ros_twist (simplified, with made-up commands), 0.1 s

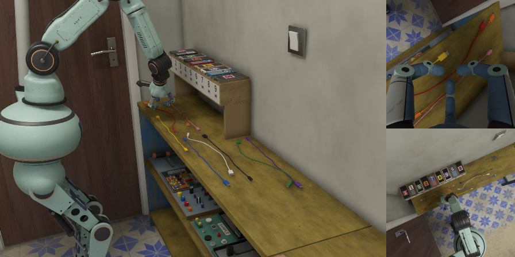R 441 53 832, 12 51 -85, 87 35 33, 26, tips 0 -21 133, 18 10 132, -18 10 132. Base. Camera -193 -1725 1460, 38 85 -37, 90 -43 -5

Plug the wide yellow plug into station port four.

twist: {linear: {x: 0.000, y: -0.003, z: -0.032}, angular: {x: 0.07, y: 0.21, z: -0.08}}
gripper: {position: 0.026}
thumb: {thumb_x: 0.000, thumb_y: 0.000, thumb_z: 0.000}
index: {index_x: 0.000, index_y: 0.000, index_z: 0.000}
middle: {middle_x: 0.000, middle_y: 0.000, middle_z: 0.000}
cmd_vel: {linear: {x: 0.000, y: 0.000}, angular: {z: 0.00}}
